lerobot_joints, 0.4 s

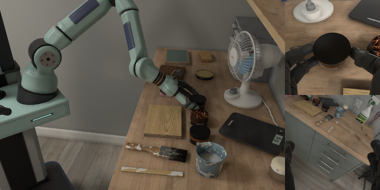R joints -3 2 1 141 74 38 -75, 473 -35 234, 42 78 -46, 90 -31 30, 152, tips 0 -92 177, 15 90 178, -15 90 178. L joints 84 32 51 125 52 -62 53, 493 703 35, 47 67 -58, 82 -58 0, 67, tips 0 45 177, 15 -47 178, -15 -42 178. Torso joints 524. Camera 1181 -50 670, -70 49 -52, 57 82 0
{"right_j1.pos": -3.3, "right_j2.pos": 1.8, "right_j3.pos": 1.3, "right_j4.pos": 140.9, "right_j5.pos": 74.4, "right_j6.pos": 38.0, "right_j7.pos": -74.7, "right_grip.pos": 100, "right_thumb_x.pos": 0.0, "right_thumb_y.pos": -91.8, "right_thumb_z.pos": 176.7, "right_index_x.pos": 15.2, "right_index_y.pos": 90.1, "right_index_z.pos": 178.2, "right_middle_x.pos": -15.2, "right_middle_y.pos": 90.1, "right_middle_z.pos": 178.2, "left_j1.pos": 84.2, "left_j2.pos": 32.4, "left_j3.pos": 50.8, "left_j4.pos": 124.7, "left_j5.pos": 51.5, "left_j6.pos": -62.3, "left_j7.pos": 53.3, "left_grip.pos": 44, "left_thumb_x.pos": 0.0, "left_thumb_y.pos": 45.3, "left_thumb_z.pos": 176.7, "left_index_x.pos": 15.2, "left_index_y.pos": -46.7, "left_index_z.pos": 178.2, "left_middle_x.pos": -15.2, "left_middle_y.pos": -41.9, "left_middle_z.pos": 177.9, "t1.pos": 523.6}

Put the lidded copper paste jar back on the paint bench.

{"right_j1.pos": -3.2, "right_j2.pos": 1.8, "right_j3.pos": 1.3, "right_j4.pos": 140.9, "right_j5.pos": 74.4, "right_j6.pos": 38.0, "right_j7.pos": -74.7, "right_grip.pos": 100, "right_thumb_x.pos": 0.0, "right_thumb_y.pos": -91.7, "right_thumb_z.pos": 176.7, "right_index_x.pos": 15.2, "right_index_y.pos": 90.1, "right_index_z.pos": 178.2, "right_middle_x.pos": -15.2, "right_middle_y.pos": 90.1, "right_middle_z.pos": 178.2, "left_j1.pos": 84.2, "left_j2.pos": 32.3, "left_j3.pos": 50.8, "left_j4.pos": 124.7, "left_j5.pos": 51.5, "left_j6.pos": -62.3, "left_j7.pos": 53.3, "left_grip.pos": 48, "left_thumb_x.pos": 0.0, "left_thumb_y.pos": 49.3, "left_thumb_z.pos": 176.6, "left_index_x.pos": 15.2, "left_index_y.pos": -50.6, "left_index_z.pos": 178.2, "left_middle_x.pos": -15.2, "left_middle_y.pos": -45.7, "left_middle_z.pos": 177.9, "t1.pos": 523.6}
